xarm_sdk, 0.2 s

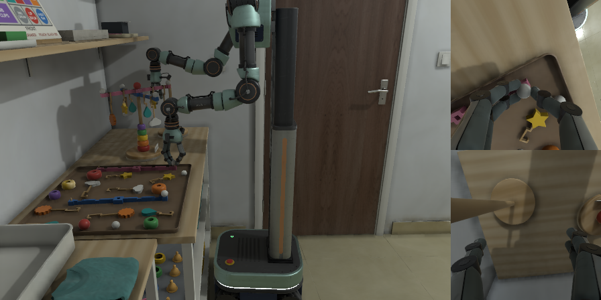R 542 -218 1038, 0 0 -100, 0 100 0, 126, tips 0 -75 146, 12 74 147, -12 74 147. L 362 264 863, 0 0 -100, -91 42 0, 13, tips 0 14 145, 12 -16 146, -12 -15 146. Base. Camera 39 1633 1390, 7 -94 -33, -100 -7 -2
right.set_servo_cartesian([541.9, -218.2, 1037.8, -179.9, -0.1, -180.0])
right.set_gripper_position(850)
right.move_thumb(0.0, -74.9, 145.6)
right.move_index(11.5, 73.6, 146.7)
right.move_middle(-11.5, 73.6, 146.7)
left.set_servo_cartesian([362.4, 264.4, 862.6, -179.8, 0.0, -115.1])
left.set_gripper_position(85)
left.move_thumb(0.0, 14.4, 145.0)
left.move_index(11.5, -15.9, 146.4)
left.move_middle(-11.5, -14.8, 145.7)
base.move(0.0, 0.0, 0.0)

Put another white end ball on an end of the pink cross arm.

right.set_servo_cartesian([542.0, -218.0, 1037.8, -179.9, 0.0, -180.0])
left.set_servo_cartesian([362.8, 264.5, 858.6, -179.8, 0.0, -115.1])
left.set_gripper_position(1)
left.move_thumb(0.0, 3.7, 140.2)
left.move_index(11.5, -4.9, 142.4)
left.move_middle(-11.5, -7.8, 143.7)
